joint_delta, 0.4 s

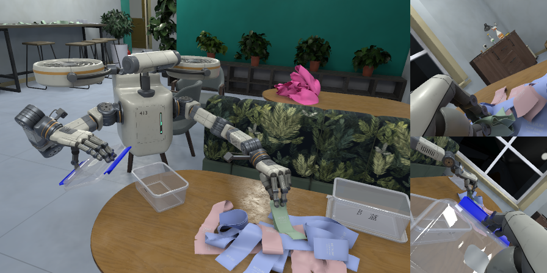R joints 61 60 -16 81 108 -87 -36, 479 -277 145, 24 35 -91, 53 74 42, 96, tips 15 -22 118, 21 113 120, 4 113 122, -12 112 120, -28 104 102. L joints 82 17 -59 30 48 -21 13, 784 188 74, 64 -5 -77, -76 7 -64, 0, tips 16 -37 125, 25 -51 126, 6 -52 126, -10 -43 56, -22 -42 51. Torso joints 158. Camera 1313 -322 566, -83 41 -39, 43 90 4

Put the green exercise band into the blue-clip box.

Rt497512503i500491503m500491501r501492502l500500500 L507502501504505490497500t505458477i492522489m498519487r500500500l500500500
